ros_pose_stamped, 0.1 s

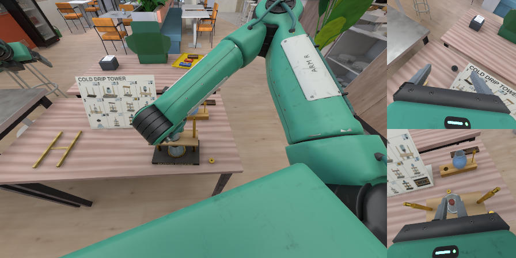R 476 -55 989, 64 -24 -73, -35 -94 1, 22. L 837 417 1122, 72 12 -69, 16 -99 0, 101. Base. Camera 129 -24 1361, 60 -21 -77, -33 -94 0
right_pose: {position: {x: 0.4757, y: -0.0549, z: 0.9886}, orientation: {x: 0.916, y: -0.165, z: 0.361, w: 0.068}}
right_gripper: {position: 0.0217}
left_pose: {position: {x: 0.8370, y: 0.4174, z: 1.1222}, orientation: {x: -0.915, y: -0.074, z: -0.395, w: 0.035}}
left_gripper: {position: 0.1007}
base: {forward: 0.0000, left: 0.0000, turn_left: 0.000}

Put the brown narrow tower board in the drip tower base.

right_pose: {position: {x: 0.4829, y: -0.0573, z: 1.0152}, orientation: {x: 0.925, y: -0.133, z: 0.350, w: 0.054}}
right_gripper: {position: 0.0212}
left_pose: {position: {x: 0.8361, y: 0.4180, z: 1.1227}, orientation: {x: -0.915, y: -0.074, z: -0.395, w: 0.035}}
